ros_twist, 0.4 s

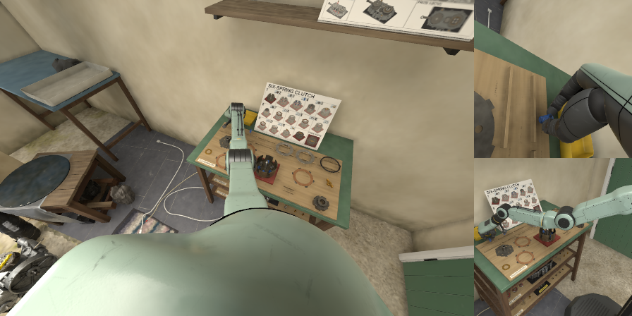R 778 373 42, 29 -19 -94, 56 83 1, 0, tips 19 43 149, 21 69 150, 8 52 85, -13 48 75. Base. Camera 58 21 767, 53 25 -81, 43 -90 0

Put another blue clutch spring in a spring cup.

twist: {linear: {x: -0.001, y: -0.004, z: 0.015}, angular: {x: 0.00, y: 0.00, z: 0.00}}
gripper: {position: 0.000}
thumb: {thumb_x: 0.000, thumb_y: 0.000, thumb_z: 0.000}
index: {index_x: 0.000, index_y: 0.000, index_z: 0.000}
middle: {middle_x: 0.000, middle_y: 0.000, middle_z: -0.010}
ring: {ring_x: 0.000, ring_y: 0.001, ring_z: -0.008}
cmd_vel: {linear: {x: 0.000, y: 0.000}, angular: {z: 0.000}}
